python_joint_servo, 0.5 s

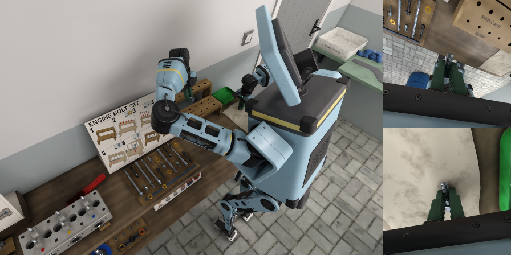R joints 88 59 -95 126 69 -79 -14, 353 -250 18, -1 0 -100, 99 -11 -1, 10. L joints 121 35 -89 92 120 -105 69, 437 163 287, -32 -4 -95, 12 -99 1, 10. Torso joints 474. Base. Camera -87 753 1002, 42 -50 -76, -71 -70 7
right.servo_j([1.536, 1.026, -1.657, 2.199, 1.208, -1.379, -0.244])
right.gripper.move(0.010)
left.servo_j([2.114, 0.603, -1.554, 1.608, 2.089, -1.838, 1.200])
left.gripper.move(0.010)
torso.move(0.474)
base.move(0.000, 0.000, 0.000)

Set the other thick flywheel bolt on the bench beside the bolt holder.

right.servo_j([1.544, 1.030, -1.650, 2.206, 1.216, -1.386, -0.243])
right.gripper.move(0.022)
left.servo_j([2.132, 0.582, -1.569, 1.648, 2.057, -1.825, 1.108])
left.gripper.move(0.000)
